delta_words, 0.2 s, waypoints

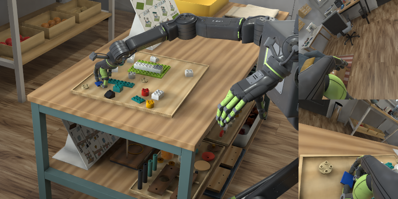R -166 907 1737, -11 99 -6, -48 0 88, 16, tips 17 26 107, 17 69 108, 6 43 74, -10 40 66, -21 39 59. L 268 619 1039, 0 100 0, 98 0 19, 96, tips 15 12 123, 21 -106 124, 4 -106 125, -13 -107 122, -28 -104 102. Base. Camera 912, 2 49 87, 100 -4 0

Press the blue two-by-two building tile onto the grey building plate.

R close 2t500499500i501498500m500500501r500500501l500500501 L right 0 tipaway 0 B500500500
